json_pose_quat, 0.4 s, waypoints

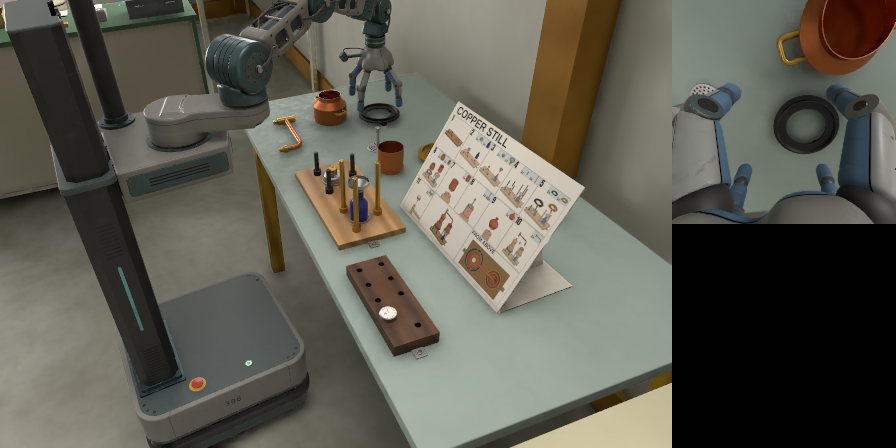R 691 157 815, -1 0 -100, 87 48 -1, 149, tips 0 -84 158, 83 0 158, 0 83 158, -84 0 158. Base. Camera -124 -1236 1534, 34 72 -60, 89 -46 -4
{"arm": {"position": [0.691, 0.157, 0.815], "rotation": [0.003, -0.508, -0.861, 0.004], "gripper": 0.149, "thumb": [0.000, -0.084, 0.158], "index": [0.083, 0.000, 0.158], "middle": [0.000, 0.083, 0.158], "ring": [-0.084, 0.000, 0.158]}, "base": [0.000, 0.000, 0.000]}

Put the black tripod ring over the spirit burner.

{"arm": {"position": [0.728, 0.192, 0.778], "rotation": [-0.002, -0.512, -0.859, 0.001], "gripper": 0.148, "thumb": [0.000, -0.084, 0.157], "index": [0.084, 0.000, 0.158], "middle": [0.000, 0.084, 0.158]}}
